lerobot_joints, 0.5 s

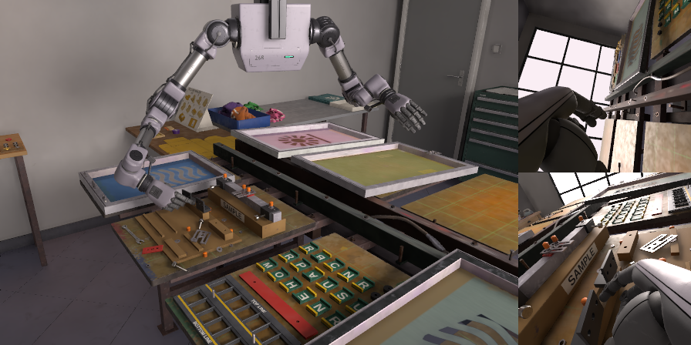R joints 2 41 60 101 -83 -39, 320 -405 44, -40 68 -61, 90 43 -11, 45, tips 15 5 124, 24 87 125, 5 44 74, -11 40 66, -27 38 60. L joints -24 35 132 -11 -51 4, 427 414 282, 42 53 -74, -90 36 -26, 96, tips 15 12 123, 26 -105 124, 5 -106 125, -16 -106 122, -40 -102 103. Torso joints 707. Base. Camera 1669 -471 668, -90 23 -36, 25 97 0
{"right_j1.pos": 1.9, "right_j2.pos": 40.9, "right_j3.pos": 60.4, "right_j4.pos": 100.5, "right_j5.pos": -82.8, "right_j6.pos": -39.1, "right_grip.pos": 47, "right_thumb_x.pos": 14.8, "right_thumb_y.pos": 5.3, "right_thumb_z.pos": 124.4, "right_index_x.pos": 24.2, "right_index_y.pos": 87.4, "right_index_z.pos": 125.3, "right_middle_x.pos": 5.0, "right_middle_y.pos": 43.5, "right_middle_z.pos": 74.1, "right_ring_x.pos": -11.3, "right_ring_y.pos": 40.0, "right_ring_z.pos": 65.9, "right_little_x.pos": -27.1, "right_little_y.pos": 37.7, "right_little_z.pos": 59.7, "left_j1.pos": -23.9, "left_j2.pos": 35.0, "left_j3.pos": 132.2, "left_j4.pos": -10.5, "left_j5.pos": -51.5, "left_j6.pos": 3.7, "left_grip.pos": 100, "left_thumb_x.pos": 15.0, "left_thumb_y.pos": 12.0, "left_thumb_z.pos": 123.1, "left_index_x.pos": 25.9, "left_index_y.pos": -105.4, "left_index_z.pos": 124.4, "left_middle_x.pos": 5.0, "left_middle_y.pos": -106.2, "left_middle_z.pos": 125.3, "left_ring_x.pos": -16.1, "left_ring_y.pos": -106.3, "left_ring_z.pos": 121.7, "left_little_x.pos": -39.7, "left_little_y.pos": -102.0, "left_little_z.pos": 103.2, "t1.pos": 706.8, "forward.pos": 0.0, "left.pos": 0.0, "turn_left.pos": 0.0}

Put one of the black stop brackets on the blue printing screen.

{"right_j1.pos": 1.5, "right_j2.pos": 40.7, "right_j3.pos": 60.7, "right_j4.pos": 100.6, "right_j5.pos": -82.4, "right_j6.pos": -39.2, "right_grip.pos": 39, "right_thumb_x.pos": 14.8, "right_thumb_y.pos": 10.3, "right_thumb_z.pos": 124.4, "right_index_x.pos": 23.2, "right_index_y.pos": 81.5, "right_index_z.pos": 125.3, "right_middle_x.pos": 5.0, "right_middle_y.pos": 43.7, "right_middle_z.pos": 73.8, "right_ring_x.pos": -11.6, "right_ring_y.pos": 40.0, "right_ring_z.pos": 66.0, "right_little_x.pos": -27.2, "right_little_y.pos": 37.6, "right_little_z.pos": 59.7, "left_j1.pos": -24.0, "left_j2.pos": 35.1, "left_j3.pos": 132.2, "left_j4.pos": -10.6, "left_j5.pos": -51.4, "left_j6.pos": 3.9, "left_grip.pos": 100, "left_thumb_x.pos": 15.0, "left_thumb_y.pos": 12.0, "left_thumb_z.pos": 123.1, "left_index_x.pos": 25.9, "left_index_y.pos": -105.4, "left_index_z.pos": 124.4, "left_middle_x.pos": 5.0, "left_middle_y.pos": -106.2, "left_middle_z.pos": 125.3, "left_ring_x.pos": -16.1, "left_ring_y.pos": -106.3, "left_ring_z.pos": 121.7, "left_little_x.pos": -39.7, "left_little_y.pos": -102.0, "left_little_z.pos": 103.2, "t1.pos": 706.7, "forward.pos": 0.0, "left.pos": 0.0, "turn_left.pos": 0.0}
